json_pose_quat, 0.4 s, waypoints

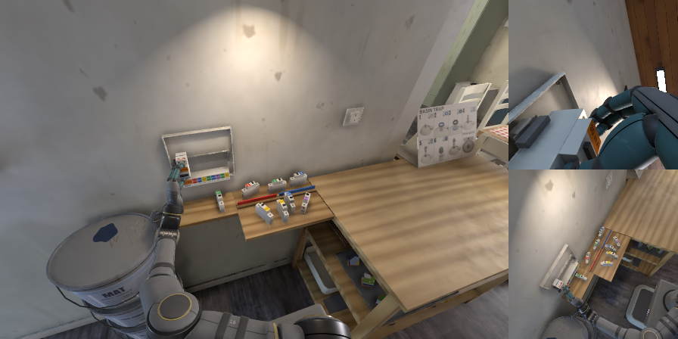R 625 210 1072, 89 -46 6, -6 0 100, 40, tips 13 12 105, 18 64 105, 3 65 105. Base. Head -17 38. Camera 22 135 1525, 75 -23 -62, -29 -96 0
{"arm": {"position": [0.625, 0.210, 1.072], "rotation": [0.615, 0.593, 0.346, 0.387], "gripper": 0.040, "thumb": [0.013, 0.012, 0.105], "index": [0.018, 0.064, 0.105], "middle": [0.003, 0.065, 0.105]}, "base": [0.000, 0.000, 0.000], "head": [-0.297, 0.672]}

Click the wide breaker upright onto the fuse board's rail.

{"arm": {"position": [0.643, 0.209, 1.074], "rotation": [0.597, 0.610, 0.344, 0.390], "gripper": 0.025, "thumb": [0.014, 0.027, 0.102], "index": [0.018, 0.056, 0.104], "middle": [0.003, 0.060, 0.104]}, "head": [-0.294, 0.671]}
